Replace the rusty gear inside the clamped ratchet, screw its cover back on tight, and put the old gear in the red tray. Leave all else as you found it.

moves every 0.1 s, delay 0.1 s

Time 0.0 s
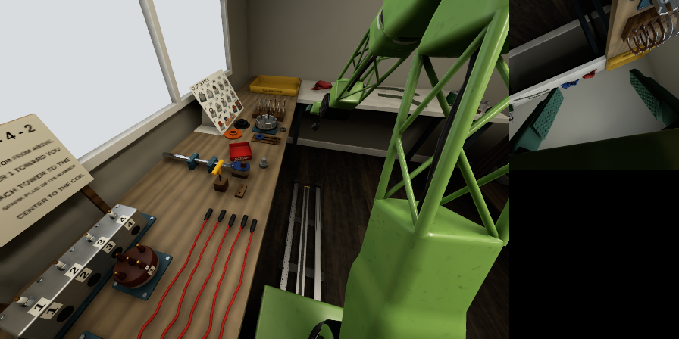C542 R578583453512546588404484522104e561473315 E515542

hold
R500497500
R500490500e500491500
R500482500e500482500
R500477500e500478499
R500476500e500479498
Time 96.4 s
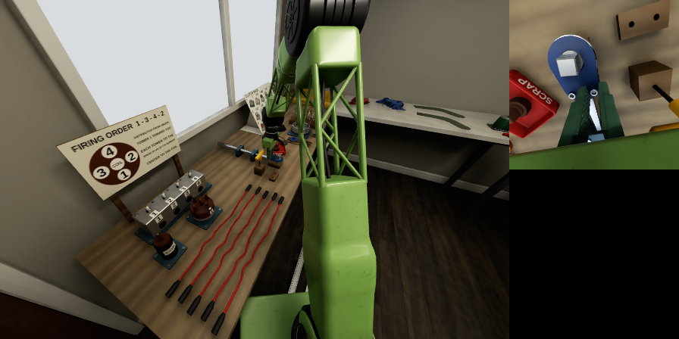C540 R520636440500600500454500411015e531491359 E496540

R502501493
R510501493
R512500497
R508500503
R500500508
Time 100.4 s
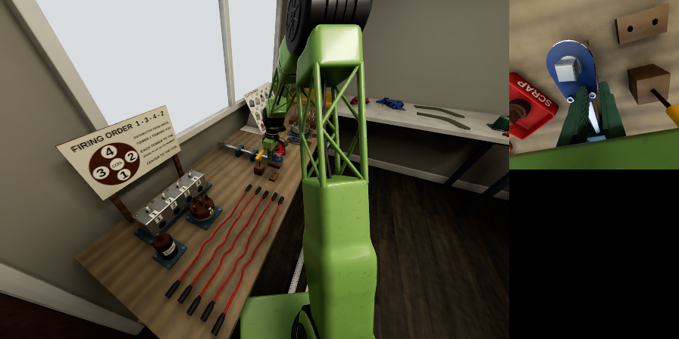C540 R521636439500600501454501411016e532490358 E496540

R500500508
R492500511
R490500507
R493501501
R497500498
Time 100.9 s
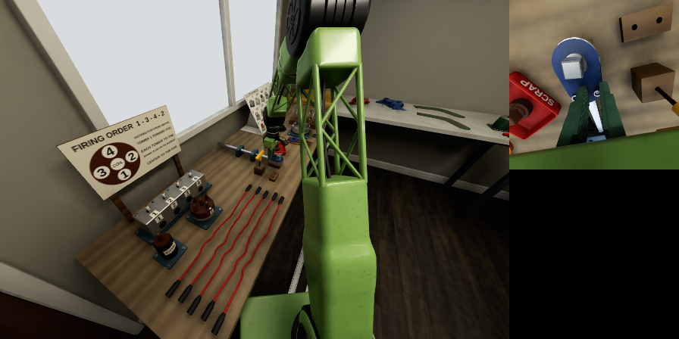C540 R521636441500600499454500411016e532491360 E496540

R499500498
hold
hold
R500489500
R499476499500499500503
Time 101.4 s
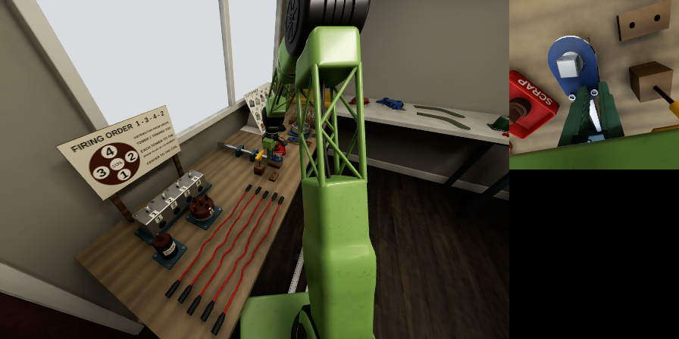C540 R520636440500600500454500411015e531491359 E496540

R497466496500491500500
R494464494500481500505
R491469490500472500500
R489478487500466500505
R488486487499463500500
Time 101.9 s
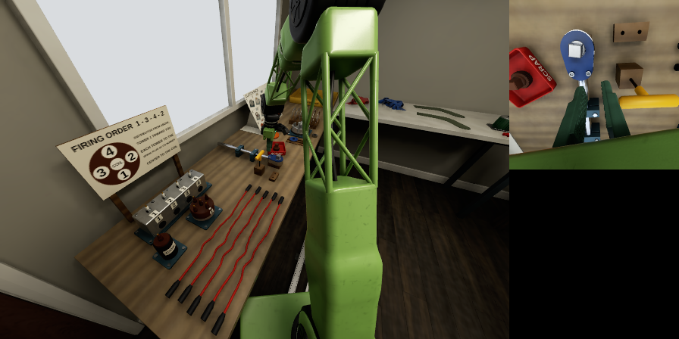C540 R517619438500600500479500402022e531484349 E496540

R487490487500462500504
R487493486500462500500
R488493485500463500505
R488494487499463500500
R488495487499463500504
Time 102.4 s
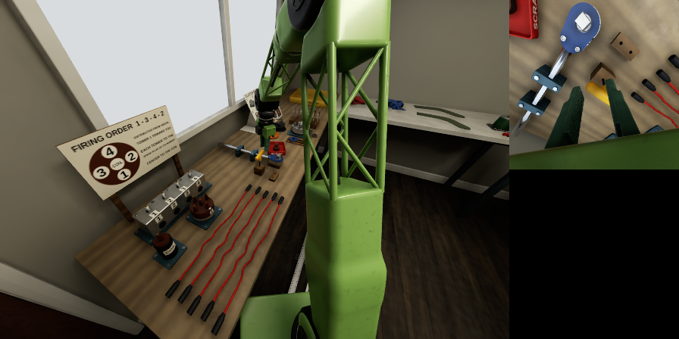C540 R510614430500600501549500413036e529479340 E496540

R489496487500465500500
R490496488500470500500
R494498494500482500500
R498500499
hold
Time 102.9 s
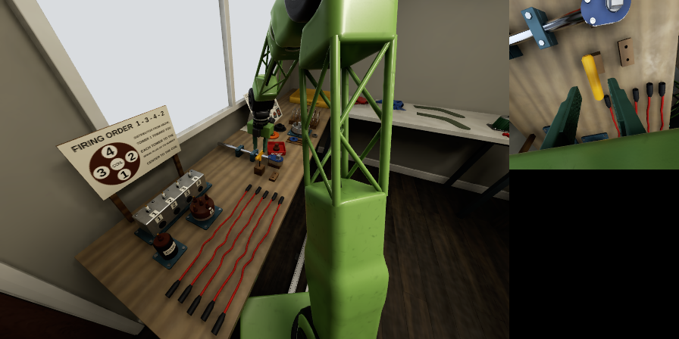C540 R505612424500600500588500453040e527477335 E496540

hold
R501511501
R501524501500500500496
R500537501
R500542500500500500497
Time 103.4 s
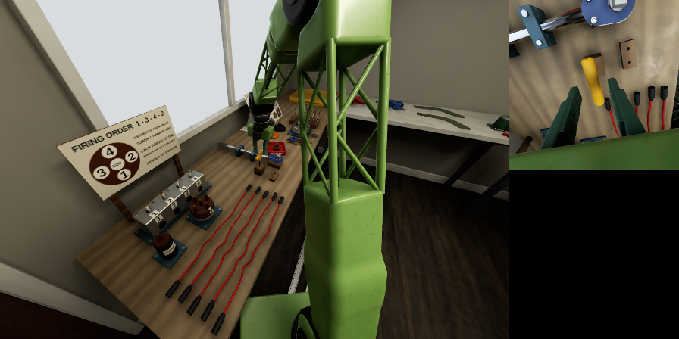C540 R505617424500600500589500454037e526479338 E496540

R500537500
R500527500
R500513500
hold
hold
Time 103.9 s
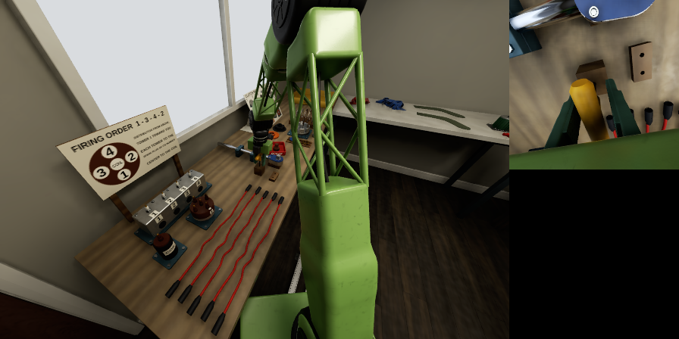C540 R505634424500600500589500454034e523485348 E496540

R500500500500500500466
hold
hold
hold
hold
